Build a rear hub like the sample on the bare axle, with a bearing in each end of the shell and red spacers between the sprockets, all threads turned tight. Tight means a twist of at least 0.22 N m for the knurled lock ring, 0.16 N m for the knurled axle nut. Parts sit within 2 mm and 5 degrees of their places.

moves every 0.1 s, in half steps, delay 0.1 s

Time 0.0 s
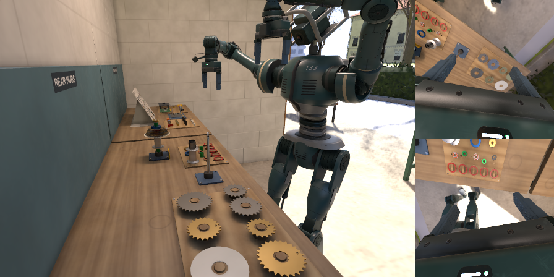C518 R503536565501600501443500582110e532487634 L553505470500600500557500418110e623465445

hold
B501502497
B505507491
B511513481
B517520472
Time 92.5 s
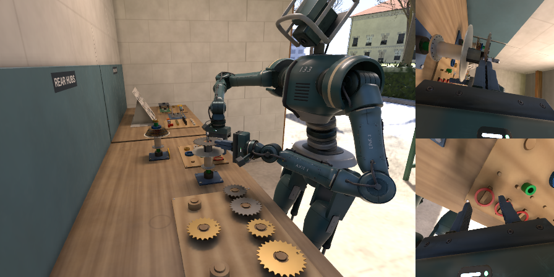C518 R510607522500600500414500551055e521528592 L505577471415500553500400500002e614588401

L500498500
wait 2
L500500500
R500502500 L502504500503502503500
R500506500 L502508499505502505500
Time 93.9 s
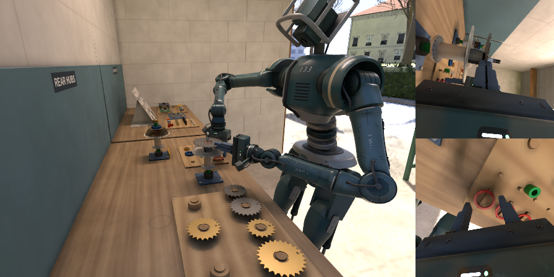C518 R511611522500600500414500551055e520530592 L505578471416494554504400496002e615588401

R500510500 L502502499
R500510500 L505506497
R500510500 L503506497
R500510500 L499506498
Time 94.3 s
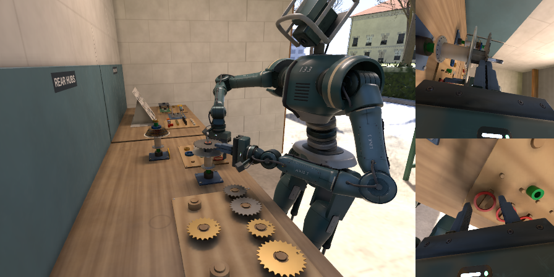C518 R511613522500600500414500551055e520531591 L505580471416496554503400497002e615588401

R500508500 L497506497
R500506500 L498506501
R500502500500502500460 L499506504
R500500500500502500460 L501504502
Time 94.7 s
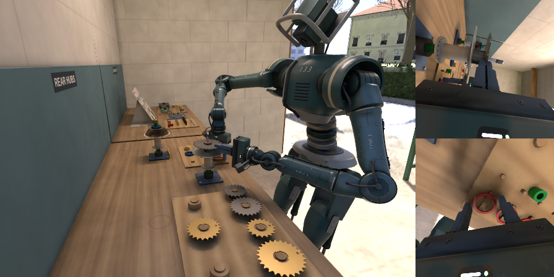C518 R511615522500600500414500551055e520532591 L505580471416495554504400497002e615588401

R500500500500500500460 L504498499
R500500500500500500490 L500500498497500497500
R500500500500500500490 L498502500495502495500
R500500500500500500490 L498504500
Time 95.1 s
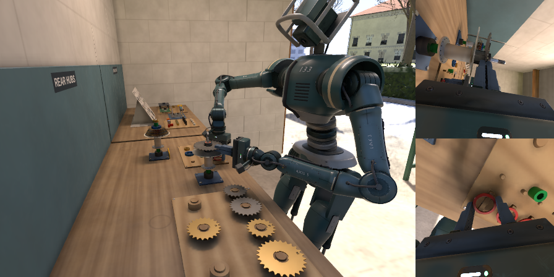C518 R511615522500600500414500551044e520532591 L505581471416498554502400498002e615588401

L500506500498500500500
hold
hold
hold
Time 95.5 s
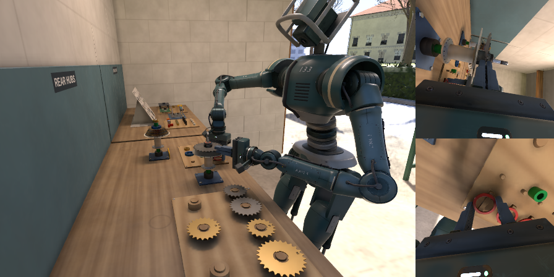C518 R511615522500600500414500551044e520532591 L505582471416500554500400500002e615588401

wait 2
R500478500 L500500500500500500511
R500450498 L502500499
R498420491 L517500488
R497402481e495454497 L536502472500498498540
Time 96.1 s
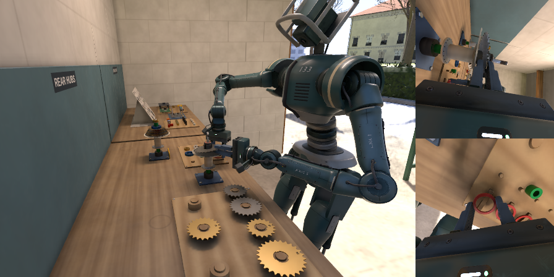C518 R510612522500600500414500551044e521530592 L505582471416500554500400500009e615588400

R491396463 L548504448502492490540
R487400445 L552510424505486479540
R483406436 L539518402509476465540
R481408436e477454443 L523524390510466453540e569486505
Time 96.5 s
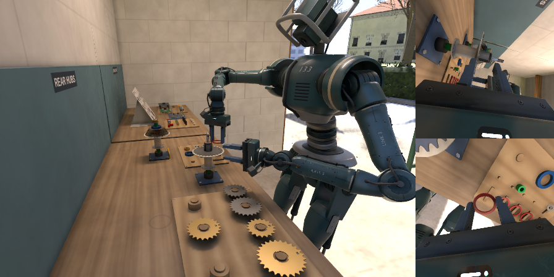C518 R509589514500600500414500551044e518521588 L514583461413506550492400498039e627583396

R481410436e482452442 L516526385511460447540e551494511
R481410434e485452436 L519528381512458445540
R480422423 L520530377512458443540
R477440412 L522530378512458443535
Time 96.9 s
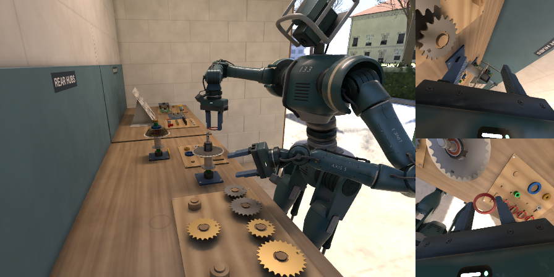C518 R505570501500600500414500551044e514511575 L519588437410534528460410484075e638580395

R474466407 L522528378512458443500
R475488411498498500500 L524528378512458443500e474474465
R481514436 L526526381510458445500
R488532464 L529526384510458445500
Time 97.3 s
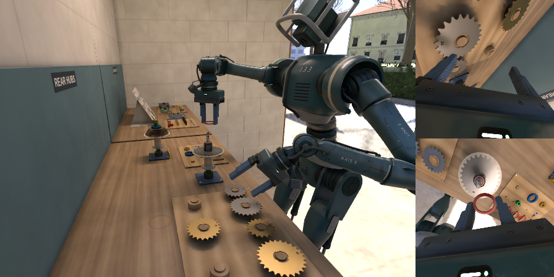C518 R500561482500600501414500551044e512507556 L524594412426567508436434460110e636574388

R495554486 L531524384510458445500
R499568498 L531522384512458445500
R500562500e497524497 L531520384512458445500
R500546502 L532518388512460445500
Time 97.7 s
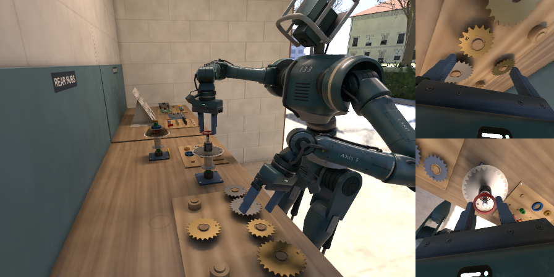C518 R498569477500600500414500551044e511513551 L530599391453588498431461439110e627567380

R500524500 L530514402510464451500
L527512418506470458500
L518508443503478472500
L511506466502486482500
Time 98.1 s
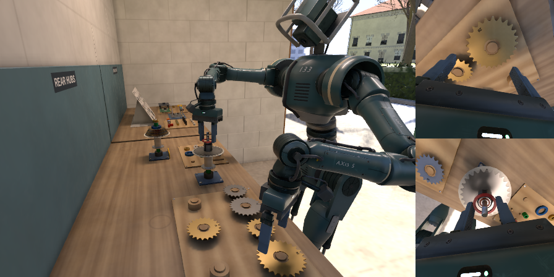C518 R498578477500600500414500551044e510515551 L536602369489599499442492419110e615562376

L506502483
hold
L500500500
hold
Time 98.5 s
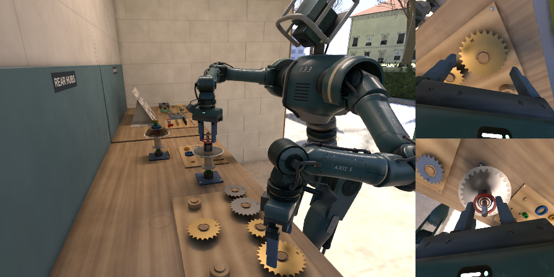C518 R498578477500600500414500551044e510515551 L539603363500600500449500414110e612561375

hold
hold
L500502500
hold
hold
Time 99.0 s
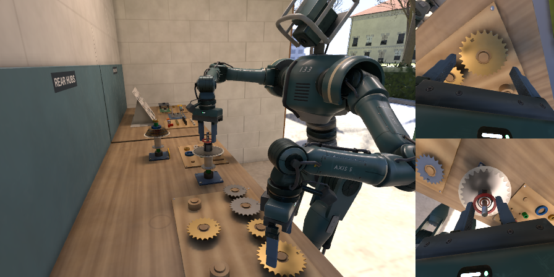C518 R498578477500600500414500551044e510515551 L539604363500600500449500414110e612561375

hold
R500506500 L504516501
R500514500500502502500 L508532502
R500522500 L508538502
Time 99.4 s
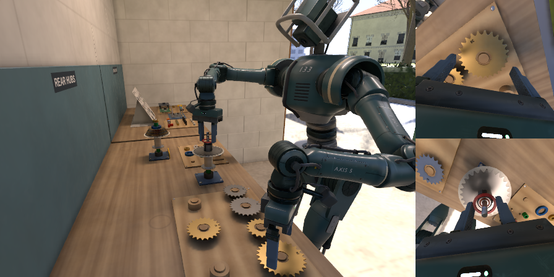C518 R498578477500600500414500551044e510515551 L539606363500600500449500414110e612562376

R500524500 L504532501
R500526500 L502522500
R500526500 L500510500500500500460
R500526500 L500502500500500500460
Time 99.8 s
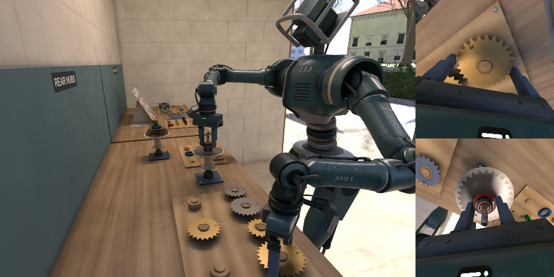C518 R498583477499600500414500551044e510518551 L540612363500600500449500414110e614563377

R500522500 L500500500500500500460
R500512500 L500500500500500500490
L500500500500500500490
L500500500500500500490
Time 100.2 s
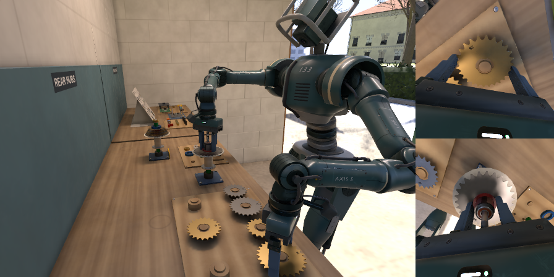C518 R498587477499600499414500551044e510520551 L540612363500600500449500414104e614564377

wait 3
R500500500500500500510 L500478500
R500498500500500500509 L500454502
R500480500 L495424511
R500458500 L489412526e487456476
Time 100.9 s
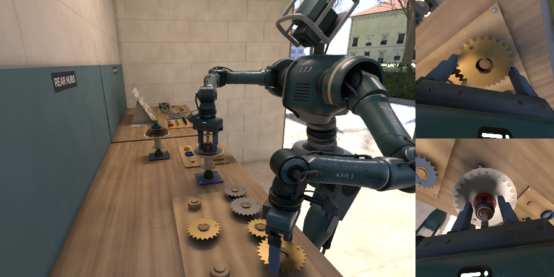C518 R498587477499600499414500551053e510520551 L540607363500600500449500414104e614562376

R500430500 L481418553500498500500e480446474
R501416502 L475434576e469454482
R503428511 L470446589e457468491
R504458526500498500503 L467450593502498500500e448470495
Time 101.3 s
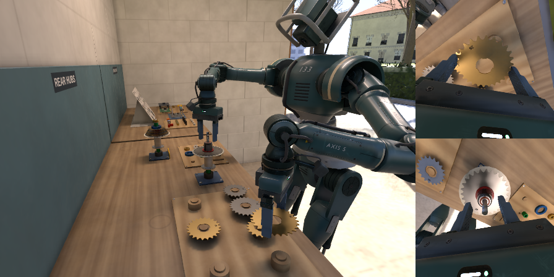C518 R498574477499600499414499551053e511514552 L536591373500600499449499414104e609553372

R506500549 L464450594e443470498
R510534568 L466448595502498500500e435466503
R513556581 L467448593500498498500e432468508
R512562585 L465448592500498500500e427464513
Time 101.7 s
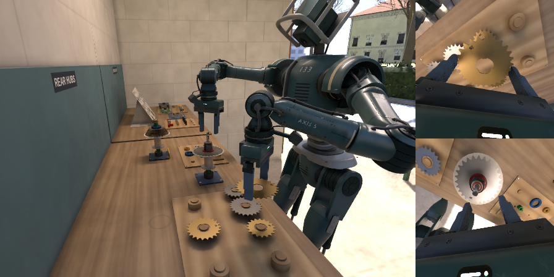C518 R500572487499600499414499551056e511513561 L529580393500600500450500413104e598547371

R514564586 L465450592500498500500e426458517
R513564588 L466450595502498500500e427454521
R513562588 L466452595502498500500e428448525
R512562585502500499500 L464456596502498500500e426442533
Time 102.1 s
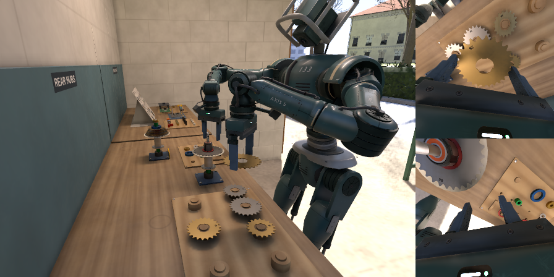C518 R503585505499600499414500551056e514518579 L521569412500600500452500412104e582538375

R512562585 L463462598e429434538
R512562585 L463468600500498500500e431432545
R512560583e523512539 L463476600e433436553
R510552575e538514555 L460480601502498500500e435456562
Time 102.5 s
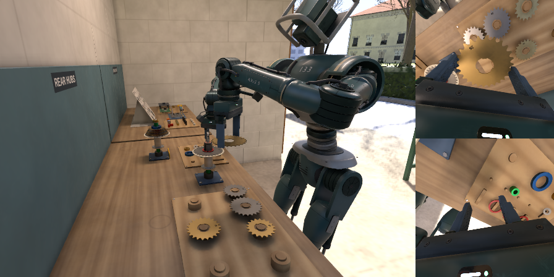C518 R505598523500600500414500551056e521524594 L514561433501600500453500412104e566525383

R507538555 L460488601502498500500e437474571
R506524534 L462494604500498502500
R502510515 L462498604500498502500
L460498601
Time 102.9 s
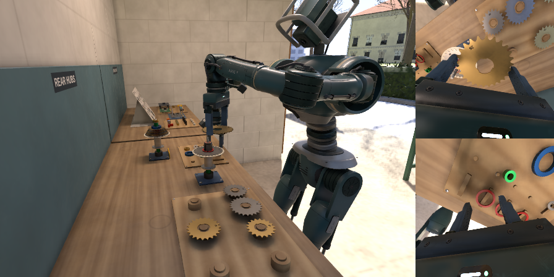C518 R507607535500600500414500551056e528527603 L506559455501600500454500411104e553518398

L465500592502498500500
R500500500 L470506577
L482530549
L492554523
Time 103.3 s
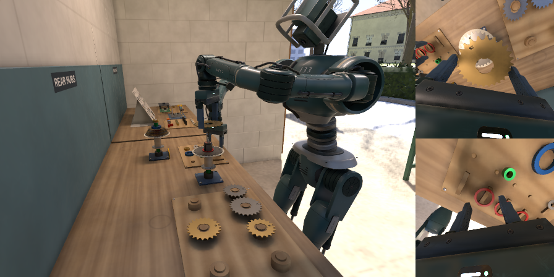C518 R507607535500600500414500551056e528527603 L498559474501600500455500411104e543518415

L499568506
L500570500e501532496
L500560500e500522498
L500542500
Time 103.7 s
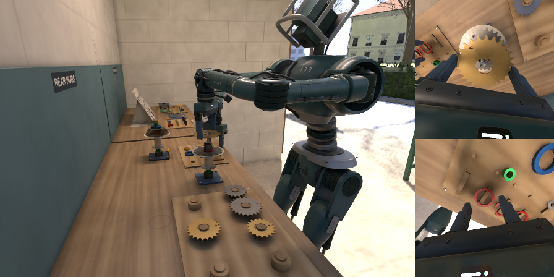C518 R507607535500600500414500551056e528527603 L497572477501600500455500411104e542524417

L500520500
hold
hold
hold
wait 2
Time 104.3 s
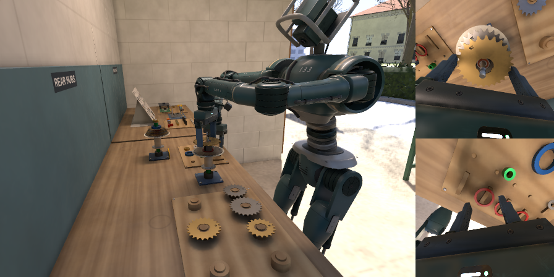C518 R507607535500600500414500551056e528526603 L497578477500600500455500411104e542526417

L502498499
hold
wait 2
R500502500 L501502502501500502500
R500506500 L503504505504500507500
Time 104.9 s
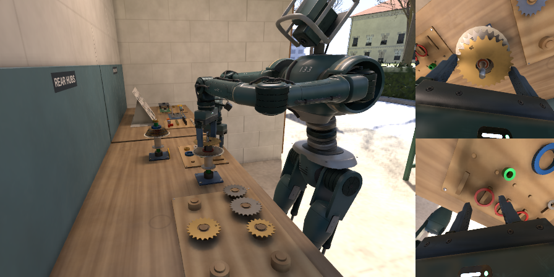C518 R507607535500600500414500551056e528526603 L497577477500600500455500411104e543526416

R500508500 L505504503506502510500
R502510500 L506504501504502507500
R502510500500502500500 L502506500
R500510500 L495504503
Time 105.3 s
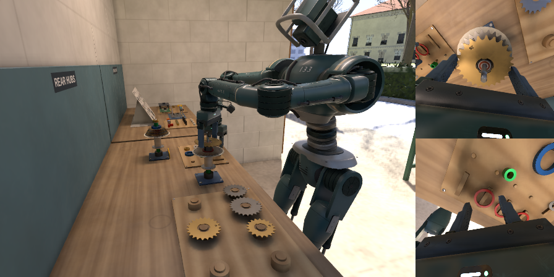C518 R507608535500600500414500551056e528527603 L498578478495600503454501411104e544528414

R500510500 L491502502
R500510500 L496506501
R500510500 L498506501
R500510500 L502508500
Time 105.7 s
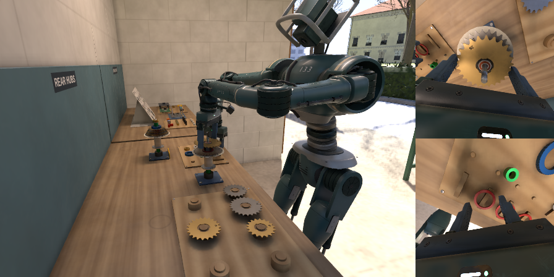C518 R507611535500600500414500551056e527528602 L498579478495600503454501411104e544528414

R500510498 L504506499
R500508498 L505506497
R500508500 L499504496
R500510500 L496504499
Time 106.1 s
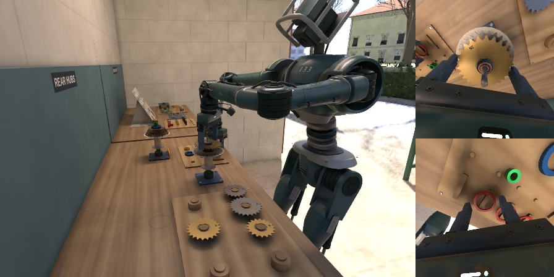C518 R507613535500600500414500551056e527529602 L498581478495600504455501411104e544529414

R500510500 L497504503
R500508500 L500502506
L504500501
R500502500500500500460 L504502499500500500500
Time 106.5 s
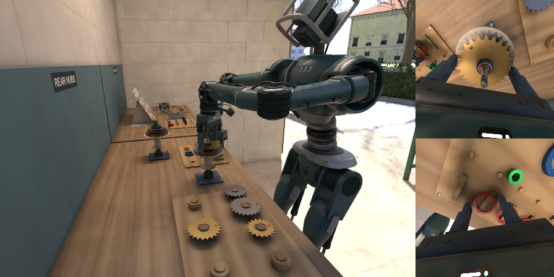C518 R507615535500600500414500551056e527530601 L498581478495600503455501411104e544529414

R500500500500500500460 L502504499497500495500
R500500500500500500460 L500508500492500490500
R500500500500500500460 L500510500492500492500
R500500500500500500490 L498510500
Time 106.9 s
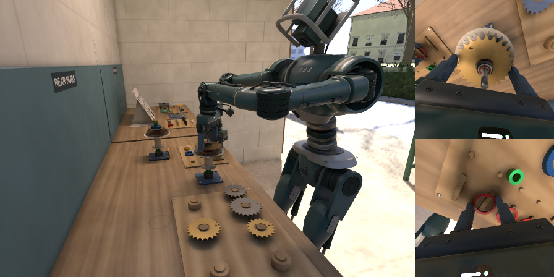C518 R507615535500600500414500551044e527530601 L498582478498600501455500411104e543529416

R500500500500500500490 L500508500
R500500500500500500490 L500510500
L500510500
L500510500
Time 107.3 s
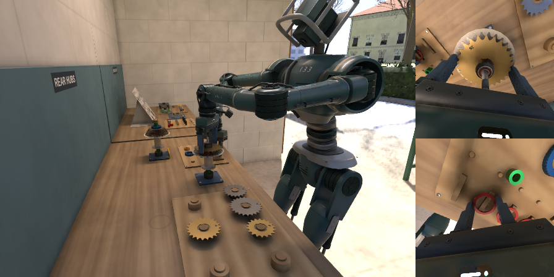C518 R507615535500600500414500551044e527530601 L498585478500600499455499411104e543530417

L500506500
L500504500
hold
hold
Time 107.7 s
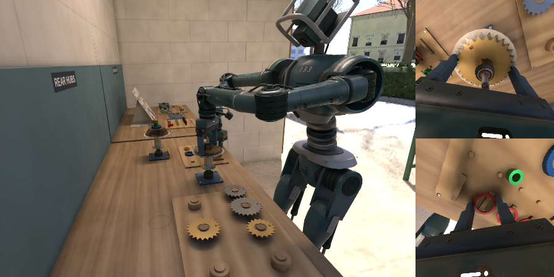C518 R507615535500600500414500551044e527530601 L498586478500600499455499411104e543531417

hold
hold
R500478500 L500500500500500500510
R500452498 L500496500
R498422491 L500478500
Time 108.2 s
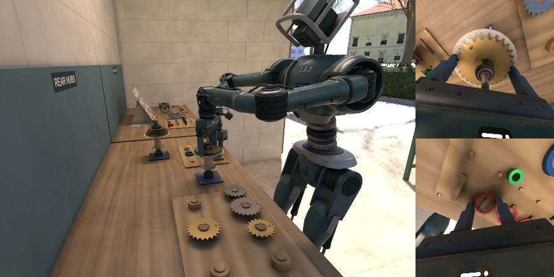C518 R507614535500600500414500551044e527529602 L498586478500600499455499411104e543531417

R497404479e495460497 L500454500
R492402457e479456476 L500426500e498482501
R491410438 L501412496e496450499
R489416427 L508432483
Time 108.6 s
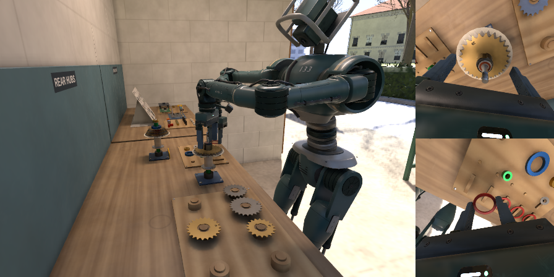C518 R506595531500600500414500551044e526522601 L498577478499600499455499411110e542528417

R488416423 L515462465
R488418423 L529508441500502498500
R488418423 L536538420
R487424419 L541556411500504498500
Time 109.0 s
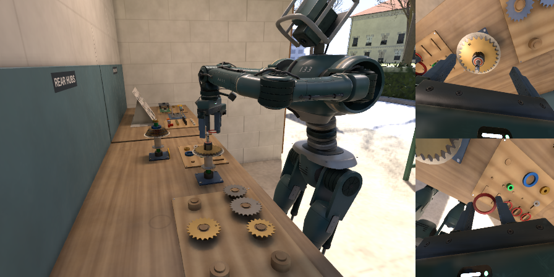C518 R504578515500600500414500551044e519514588 L501569471500600499454499411110e545522410

R486432414e477462420 L543556412
R486450406498500500500e479468410 L543556412500502500500
R484468399 L543556412500502500500
R484486399 L541556411
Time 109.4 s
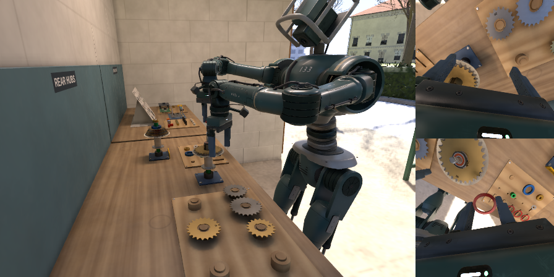C518 R502564500500600501414500551044e514507571 L509579455500600500452500412110e556529393

R485500410 L541556411500502500500
R490516440 L543556412500504500500e574514444
R494534468 L542556414e572508452
R497554489 L539552417500502498500e570504458
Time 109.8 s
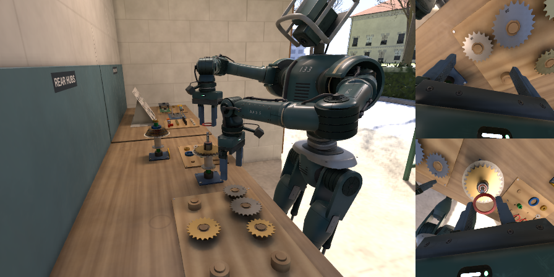C518 R499563479500600500414500551044e512507553 L519592434499600500451500413110e572533379

R499568498500500500500 L536548422500502498500
R500560500 L527536441500502500500
R500542500 L517524463
R500522502 L508510483
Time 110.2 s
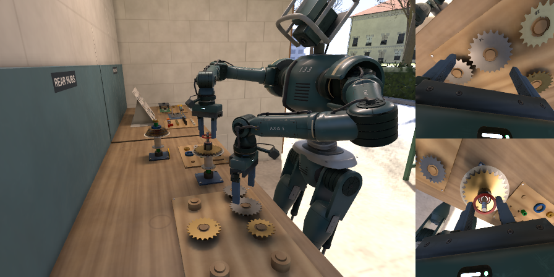C518 R498575477500600500414500551044e511513551 L526602418500600500449500414110e585534372

R500508502
hold
L500500500
R500502500 L500502500
R500510500e500496498 L498516500
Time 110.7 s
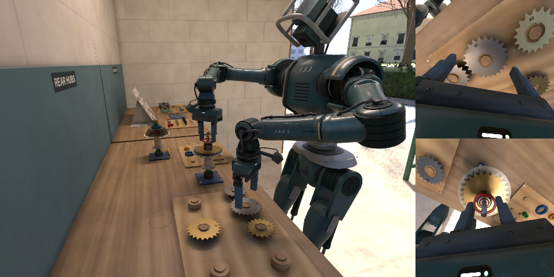C518 R498578477500600500414500551044e510515551 L527604416500600500449500414110e587535371

R500518498498500501500 L497530497500502500500
R500524498 L497534497
R500528500 L499530498
R500528500 L500518500
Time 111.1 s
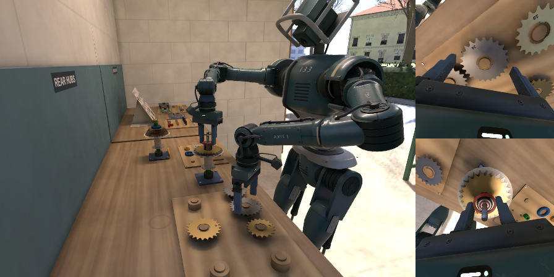C518 R498581477499600499414500551044e510515551 L527608415500600500448500414110e587537372

R500526500 L500510500
R500516500
hold
hold
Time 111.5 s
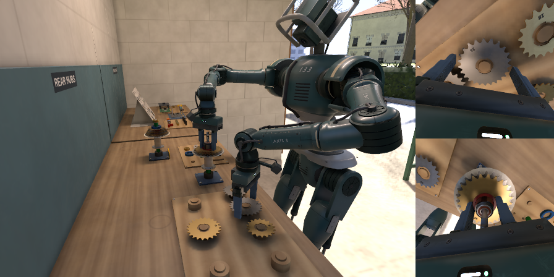C518 R498586477499600499414500551044e510518551 L527611415500600500448500414110e586538372

L500500500500500500460
L500500500500500500460
L500500500500500500460
L500500500500500500460
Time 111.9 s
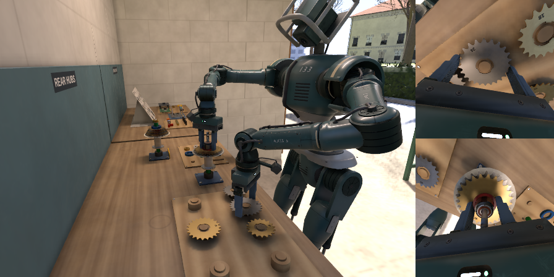C518 R498586477499600499414500551044e510518551 L527611415500600500448500414096e586538372

L500500500500500500490
L500500500500500500490
L500500500500500500490
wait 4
R500500500500500500510 L500478500
R500496500500500500509 L500454502
R500478500 L494424509
